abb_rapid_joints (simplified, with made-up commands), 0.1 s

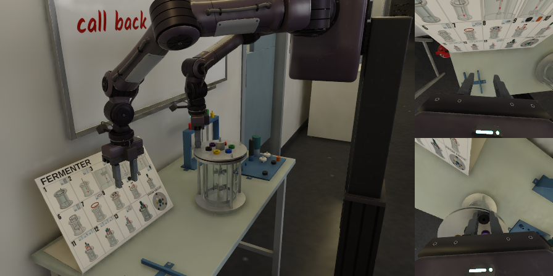R joints 79 9 -111 73 -66 -4 -53, 481 -15 234, 0 0 -100, 48 -88 0, 24. L joints 88 44 -124 71 -55 9 -76, 537 349 239, 0 0 -100, -29 -96 0, 44. Torso joints 940. Base. Camera -51 1050 691, 39 -85 -34, -91 -41 -2
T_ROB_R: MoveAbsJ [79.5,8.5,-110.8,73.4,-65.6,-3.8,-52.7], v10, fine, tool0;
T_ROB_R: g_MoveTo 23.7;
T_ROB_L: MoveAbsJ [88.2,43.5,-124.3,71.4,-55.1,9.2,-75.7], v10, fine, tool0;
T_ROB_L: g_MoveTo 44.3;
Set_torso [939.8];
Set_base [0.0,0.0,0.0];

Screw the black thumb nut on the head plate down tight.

T_ROB_R: MoveAbsJ [75.9,9.8,-105.3,72.7,-68.9,-8.0,-30.0], v300, fine, tool0;
T_ROB_R: g_MoveTo 0.0;
T_ROB_L: MoveAbsJ [88.2,43.6,-124.4,71.5,-55.1,9.2,-75.7], v10, fine, tool0;
